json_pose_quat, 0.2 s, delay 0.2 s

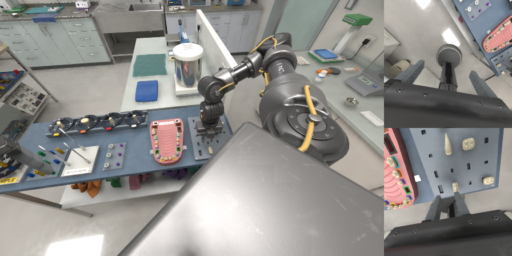R 321 -395 121, 0 0 -100, -62 -79 0, 32. L 370 112 463, 0 0 -100, 0 -100 0, 110. Base. Head -47 52. Camera 101 -55 715, 43 -45 -78, -73 -69 0
{"right": {"position": [0.321, -0.395, 0.121], "rotation": [0.001, -0.945, 0.327, -0.001], "gripper": 0.032}, "left": {"position": [0.370, 0.112, 0.463], "rotation": [0.000, 1.000, 0.001, 0.000], "gripper": 0.110}, "base": [0.000, 0.000, 0.000], "head": [-0.813, 0.901]}

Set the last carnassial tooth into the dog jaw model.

{"right": {"position": [0.296, -0.406, 0.050], "rotation": [0.000, -0.945, 0.326, 0.000]}, "left": {"position": [0.371, 0.112, 0.463]}}
